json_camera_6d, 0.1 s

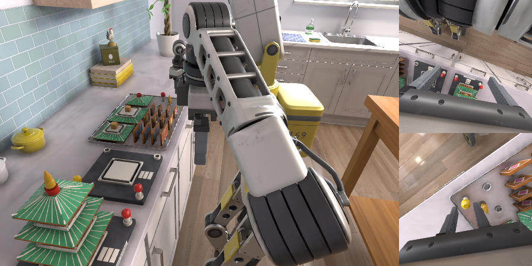R -100 -215 1277, -4 83 55, -47 47 -74, 36. L 2 11 498, -4 83 55, -2 55 -83, 110. Base. Camera 1516, 4 -83 -55
{"right": {"position": [-0.100, -0.215, 1.277], "rotation": [0.879, 0.292, -0.376, -0.474, 0.470, -0.744], "gripper": 0.036}, "left": {"position": [0.002, 0.011, 0.498], "rotation": [0.999, 0.043, 0.009, -0.016, 0.551, -0.834], "gripper": 0.110}, "base": [0.000, 0.000, 0.000]}

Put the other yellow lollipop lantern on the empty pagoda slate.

{"right": {"position": [-0.101, -0.198, 1.288], "rotation": [0.879, 0.292, -0.376, -0.474, 0.470, -0.744], "gripper": 0.036}, "left": {"position": [0.002, 0.011, 0.498], "rotation": [0.999, 0.044, 0.009, -0.016, 0.551, -0.834], "gripper": 0.110}, "base": [0.000, 0.000, 0.000]}
